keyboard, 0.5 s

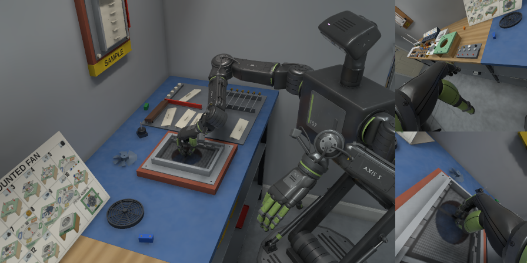R -73 891 1169, -8 99 8, -93 -10 36, 4, tips 15 36 123, 24 55 125, 6 56 125, -10 43 56, -22 42 51. L 189 711 666, 0 100 0, 91 0 41, 96, tips 15 12 123, 21 -106 124, 4 -106 125, -13 -107 122, -28 -104 102. Base. Camera 1744, -2 56 83, 100 3 0

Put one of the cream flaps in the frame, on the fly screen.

R> a18 r30 w62 k1 q3 l3 z8 thumb 0 -1 0 index 0 3 0 middle 0 3 0 ring 0 -2 5 little 0 -2 5
